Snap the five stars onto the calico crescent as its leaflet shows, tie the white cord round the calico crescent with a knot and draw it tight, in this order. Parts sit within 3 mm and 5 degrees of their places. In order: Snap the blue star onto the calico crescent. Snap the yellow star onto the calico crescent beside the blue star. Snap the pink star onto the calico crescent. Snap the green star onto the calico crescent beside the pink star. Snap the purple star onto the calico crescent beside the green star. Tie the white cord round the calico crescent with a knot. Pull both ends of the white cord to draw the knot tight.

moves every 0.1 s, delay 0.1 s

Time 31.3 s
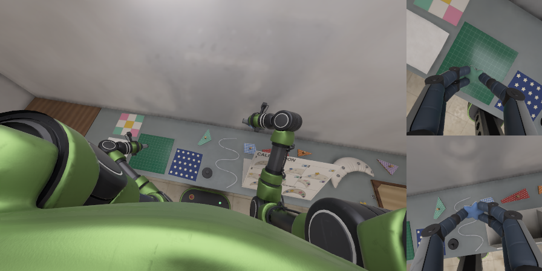C565 R562661343511591539596500473016t500481645i512514646m488513646e558653243 L406702326492593535597500524014t500516645i512485646m488485646e458652246 E511564

B500499500
B499495500
B498488500
B496481500
B495474500
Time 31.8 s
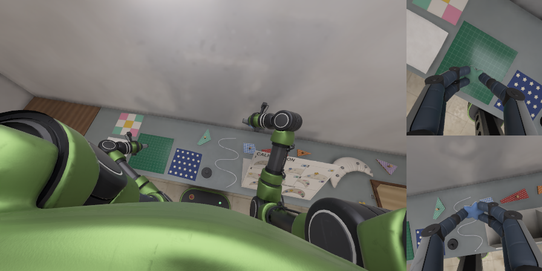C565 R563661343511591539596500473016t500481645i512514646m488513646e559653242 L407702326492593535597500524014t500516645i512485646m488485646e460652245 E511564

B493467500
B492461500
B491455501
B491449501
B490444500
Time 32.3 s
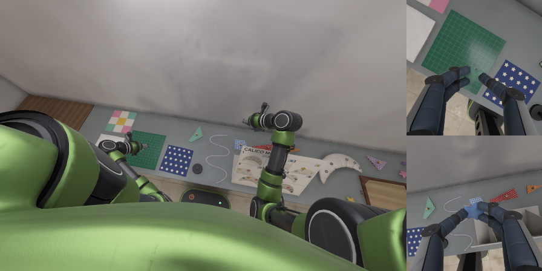C565 R563661343511591539596500473016t500481645i512514646m488513646e558653243 L407702326492593535597500524014t500516645i512485646m488485646e459652245 E511564

B489440500
B488436500
B487433500
B486430500
B486428501
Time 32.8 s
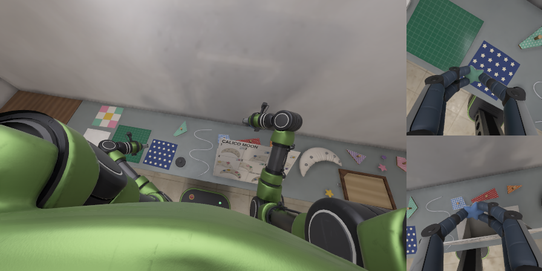C565 R563661343511591539596500473016t500481645i512514646m488513646e558653243 L407702326492593535597500524014t500516645i512485646m488485646e459652245 E511564

B486427501
B486426500
B486426500
B486427501
B486429501
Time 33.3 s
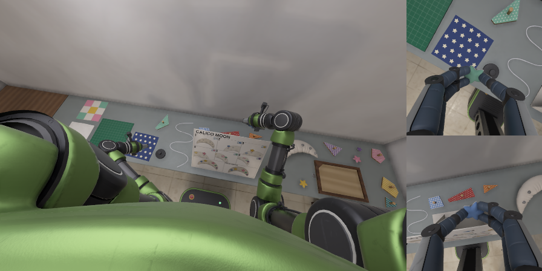C565 R562661343511591539596500473016t500481645i512514646m488513646e558653243 L406702326492593535597500524014t500516645i512485646m488485646e458652246 E511564

B486431500
B487434500
B488437500
B489441500
B490446500
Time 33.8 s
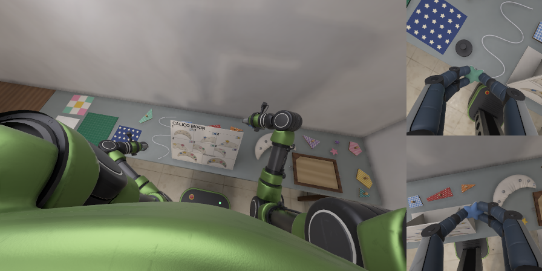C565 R562661343511591539596500473016t500481645i512514646m488513646e557653243 L406701327491593535597500524014t500516645i512485646m488485646e458652246 E511564

L499500500 B491451501
B491457501
B492463500
B494469500
B496476500
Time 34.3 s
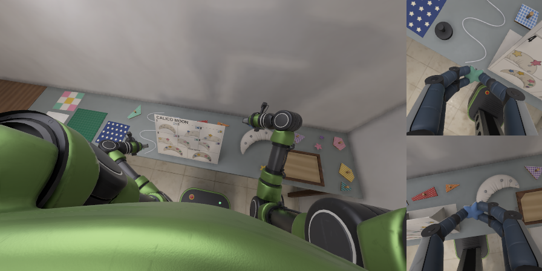C565 R562661343511591539596500473016t500481645i512514646m488513646e557653243 L406701327491593535597500524014t500516645i512485646m488485646e457652246 E511564

B497483500
B498490500
hold
hold
hold
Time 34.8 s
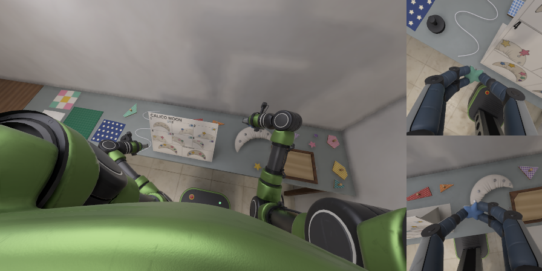C565 R562661343511591539596500473016t500481645i512514646m488513646e557653243 L406701327491593535597500524014t500516645i512485646m488485646e457652246 E511564

hold
hold
hold
R501509499498502501500t500518493i500485494m500488496
R499519500495504502500t500527486i500478489m500481491
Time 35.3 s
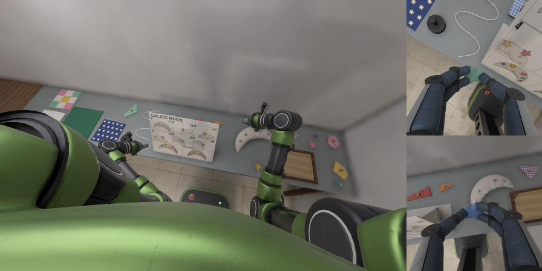C565 R562661343511591539596500473016t500481645i512514646m488513646e558653243 L406702327492593535597500524014t500516645i512485646m488485646e458652245 E511564

R498535502491507503500t500530484i500476488m500478490
R497547503488510504500
R497556503486512504500i500475487
R498561503485513505500t500528486 Lt500488496m500512495
R498563503484514505500
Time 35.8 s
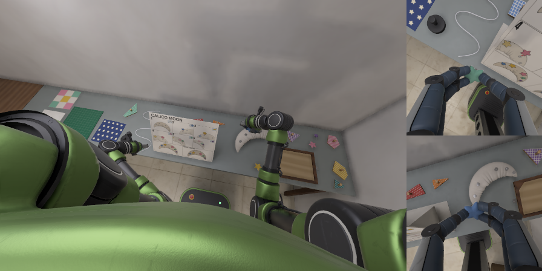C565 R562675344510596527593500463014t500482644i512514646m488514646e558653244 L407702327492593535597500524014t500516645i512485646m488485646e458652246 E511564

R498564503484514505500
R498565503484514505500
R497564503484514505500
R498562503485513505500
R498557502486512504500
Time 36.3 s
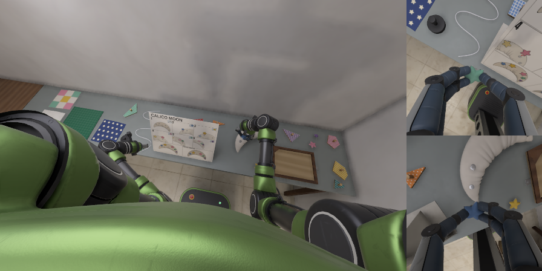C565 R561702345506600502584496446014t500482644i512514646m488514646e558652250 L406702326492593535597500524014t500517646i512486646m488486646e458652245 E511564

R499546502489510503500
R499534501492507502500
R499520500496504502500
hold
hold
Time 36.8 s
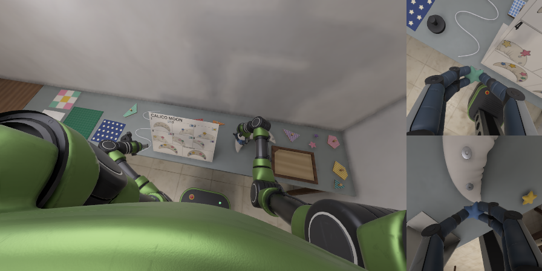C565 R560720346501599485577490437014t500482644i512514646m488514646e560650258 L406702326492593535597500524014t500517646i512486646m488486646e458652245 E511564

hold
hold
R505504505504501500500 Lt500486495i500512495m500511496
R509509510509501500500
R513513514512502500500
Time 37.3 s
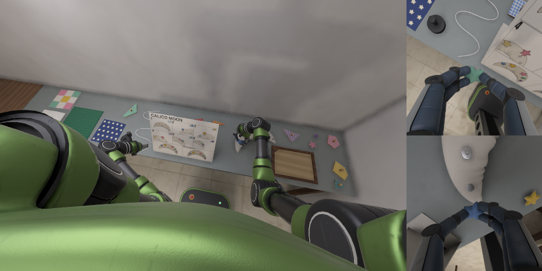C565 R561722347500599487576492436014t500482644i512514646m488514646e560650258 L407702326492593535597500524014t500517646i512485646m488486646e459652245 E511564

R513515515513502500500
R511516511510501500500
R506516506
R503515502503500500500
R501513500
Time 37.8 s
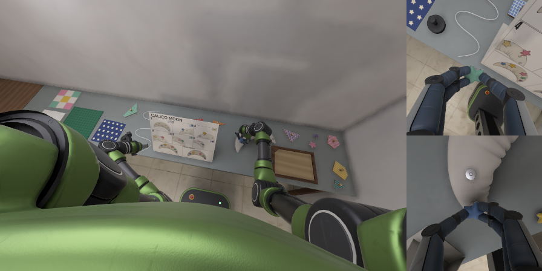C565 R565728352500600500576501434014t500482644i512514646m488514646e561650258 L406702326492593535597500524014t500517646i512485646m488486646e458652245 E511564

R500512499
R500511499
R500513499
R500515499
Rt500528485i500476489m500476489
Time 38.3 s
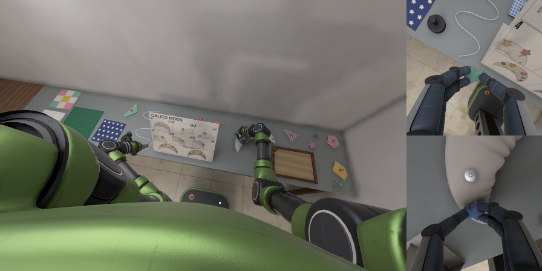C564 R565731353500600502575501434015t500482644i512514646m488514646e562650260 L407702327492593535597500524014t500517646i512485646m488486646e459652246 E511564

R501514498
hold
hold
hold
hold
R502506497
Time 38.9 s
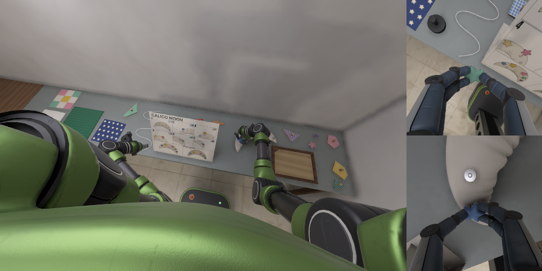C564 R565732354500600502575502434014t500482643i512513646m488513645e562649261 L407702327492593535597500524014t500517646i512485646m488486646e459652247 E511564

R502501497
R502495497
R501491497
R501491498
R500492498t500526488i500478490m500477490
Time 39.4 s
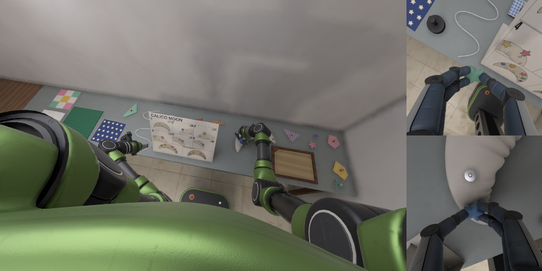C565 R565730352500600501575501434015t500482643i512514646m488514646e561650258 L406702326491593535597500524014t500517646i512485646m488486646e458652245 E511564

Rt500520492i500482492m500482492
hold
hold
Rm500483493
hold
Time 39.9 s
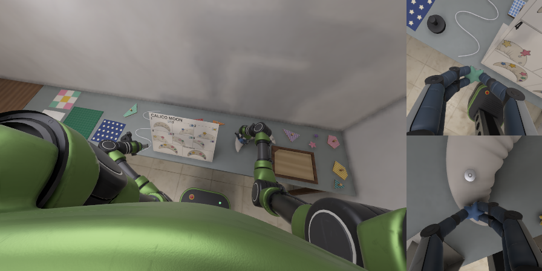C565 R565729352500600501575501434015t500481644i512514646m488514646e561650258 L407702326492593535597500524014t500517646i512485646m488486646e458652245 E511564

hold
R500499500
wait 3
R500503500
R500506499
R500506499
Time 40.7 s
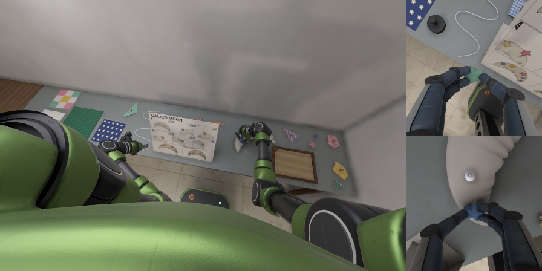C565 R565729352500600501575501434015t500481644i512514646m488514646e561650259 L406702326492593535597500524014t500517646i512485646m488486646e458652245 E511564

hold
hold
hold
R500500499t500516495i500487495m500487495
Rt500505498i500495498m500495498
Rt500499500i500501500m500501500
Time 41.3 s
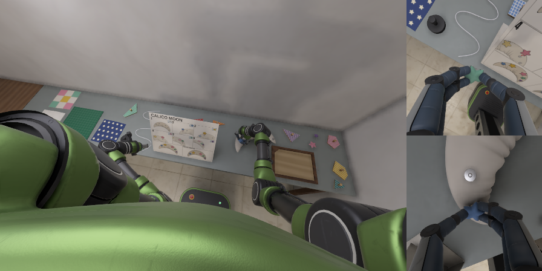C565 R565731352500600501575501434016t500481644i512514646m488514646e561650259 L406702326492593535597500524014t500517646i512485646m488486646e458652245 E511564

Rt500498500i500502500m500502500 Lt500485494m500510496
Rt500497500i500503500m500503500
Rt500496500i500504500m500504500
Rt500490501i500512500m500512500
Rt500493501m500513500
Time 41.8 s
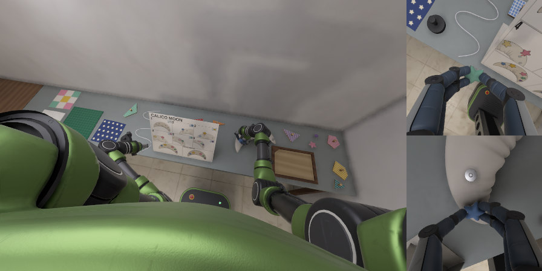C565 R565731352500600501575501434023t500477644i512518647m488517646e561650259 L406702326492593535597500524014t500517645i512485646m488486646e458652245 E511564

Rt500497501i500507500m500509500
Rm500502500
hold
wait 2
R500489499t500491500i500508500m500508500
R500477499t500488500i500512500m500512500
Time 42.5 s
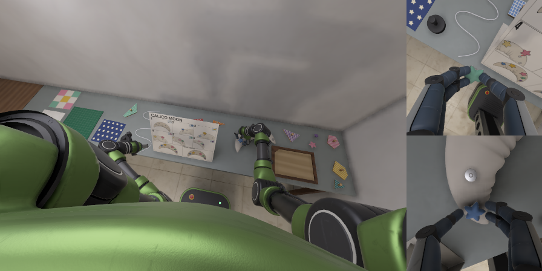C565 R565731352500600501575501434038t500472645i512527647m488527647e561650259 L406702326492593535597500524014t500517645i512485646m488486646e458652245 E511564

R500464499
R502458496m500506500
R507460487501498500500
R514466475501495499500
R523481460501492499500
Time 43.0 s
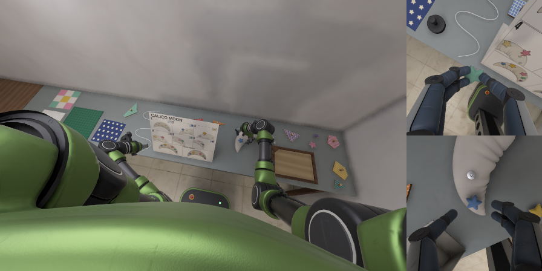C565 R565718351500600502576501435061t500460645i512539647m488539647e560651255 L406702326492593535597500524014t500517645i512485646m488486646e458652245 E511564

R531495448502489498500
R535505440502488498500
R537511438503487498500
R536516439503487498500
R534523441502488498500
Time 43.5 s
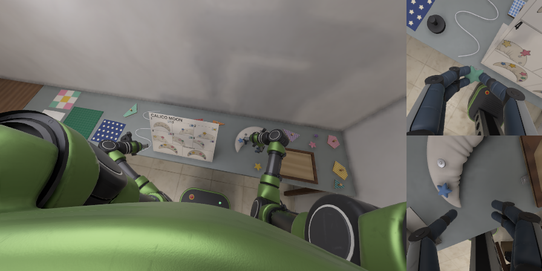C565 R577715332502600505584502446062t500460645i512539647m488539647e558653240 L406702326492593535597500524014t500517645i512485646m488486646e458652246 E511564

R531531446502489497500
R528536452502490497500
R522534461501492498500
R516527471501494499500
R510516483
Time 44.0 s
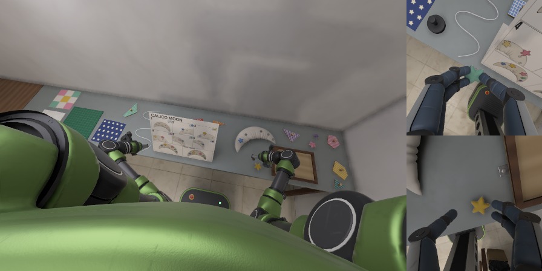C565 R590727311503599510591501460062t500460645i512539647m488539647e553653231 L406702327492593535597500524014t500517645i512485646m488486646e458652246 E511564

Li500511496
hold
hold
hold
R498505502
